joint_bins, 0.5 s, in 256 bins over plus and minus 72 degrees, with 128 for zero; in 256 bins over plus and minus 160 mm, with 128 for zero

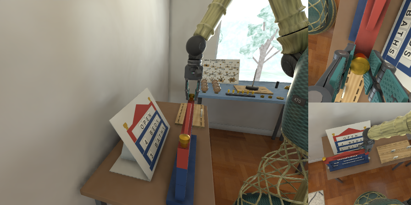R joints 155 7 17 125 -24 -35 131, 579 -126 259, 0 1 -100, 99 -15 0, 27. Torso joints 617. Camera 670 581 515, 13 -91 -39, -99 -13 -2

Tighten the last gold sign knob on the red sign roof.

124 140 137 128 105 120 90 93 128
